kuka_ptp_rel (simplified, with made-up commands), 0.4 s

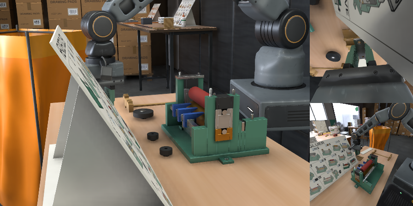R joints -21 45 80 0 55 -91, 569 193 69, 0 0 -100, 93 37 0, 21. Torso joints 462. Base. Camera 490 1069 297, -5 -97 -25, -100 6 -3

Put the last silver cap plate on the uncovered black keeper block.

PTP_REL {A1 -7.14, A2 -13.31, A3 11.57, A4 0.25, A5 1.81, A6 35.69}
GRIP(10.0)
